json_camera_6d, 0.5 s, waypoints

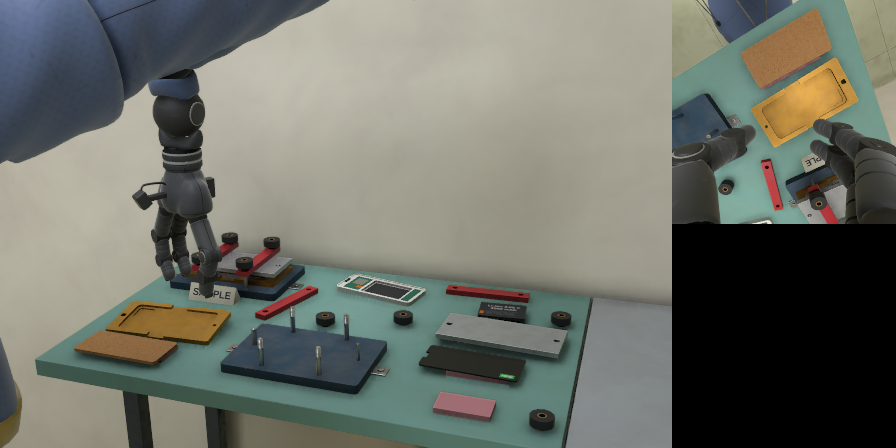R -232 81 1310, 1 95 32, -61 -25 75, 74, tips 0 -49 177, 15 47 178, -15 47 178. Base. Camera 1376, -2 -95 -31
{"arm": {"position": [-0.232, 0.081, 1.310], "rotation": [-0.791, 0.205, -0.576, -0.611, -0.250, 0.751], "gripper": 0.074, "thumb": [0.000, -0.049, 0.177], "index": [0.015, 0.047, 0.178], "middle": [-0.015, 0.047, 0.178]}, "base": [0.000, 0.000, 0.000]}

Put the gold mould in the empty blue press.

{"arm": {"position": [-0.257, 0.090, 1.318], "rotation": [-0.149, 0.304, -0.941, -0.988, -0.011, 0.153], "gripper": 0.074, "thumb": [0.000, -0.049, 0.177], "index": [0.015, 0.047, 0.178], "middle": [-0.015, 0.048, 0.178]}, "base": [0.000, 0.000, 0.001]}
